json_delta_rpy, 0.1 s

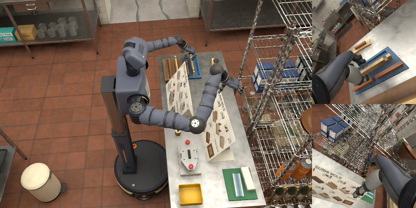R 608 -84 487, 0 0 -100, 100 0 0, 96, tips 15 -12 123, 21 106 124, 4 106 125, -13 107 122, -28 104 102. L 466 592 113, -3 -1 -100, -100 -1 3, 25, tips 16 -27 125, 24 -67 125, 6 -66 126, -10 -40 66, -22 -39 60. Base. Camera 196 -1121 1758, -2 61 -79, 100 -4 -5

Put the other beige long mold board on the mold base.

{"left": {"position": {"x": 5.2, "y": 1.0, "z": -5.0}}}
